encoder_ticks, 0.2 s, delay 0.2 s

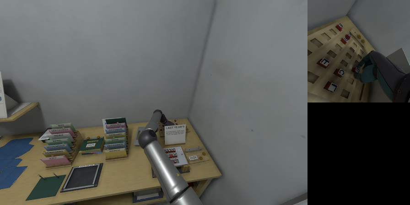R joints -26 82 -59 47 22 73 79, 687 -49 35, -17 -2 -98, 8 -100 0, 4, tips 15 33 124, 15 61 126, 7 43 74, -10 40 66, -22 39 60. Torso joints 658. Base. Camera 33 148 785, 84 -6 -54, -7 -100 0
1753,2981,1380,2585,2298,2878,2946,4,15,33,124,15,61,126,7,43,74,-10,40,66,-22,39,60,658,0,0,2048

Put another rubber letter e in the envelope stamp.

1754,2983,1381,2584,2299,2876,2947,0,16,46,120,17,47,121,7,44,69,-10,40,61,-21,39,57,658,0,0,2048
